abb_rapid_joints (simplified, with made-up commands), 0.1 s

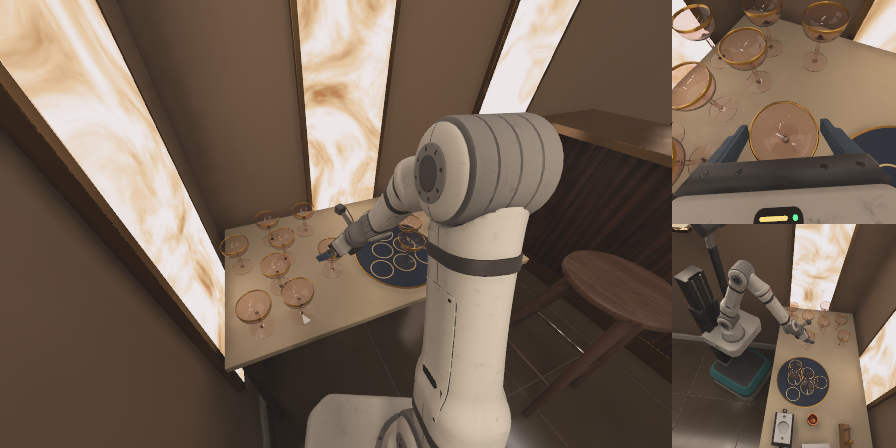R joints -10 18 126 80 28 64, 545 193 112, 37 53 -76, 82 -57 0, 102. Torso joints 380. Base. Head 3 40. Camera 9 154 662, 77 3 -64, 4 -100 0
MoveAbsJ [-10.4,18.3,125.6,80.1,27.8,64.1], v10, fine, tool0;
g_MoveTo 102.4;
Set_torso [380.4];
Set_base [0.0,0.0,0.0];
Set_head [2.5,39.8];

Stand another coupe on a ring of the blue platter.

g_MoveTo 84.0;
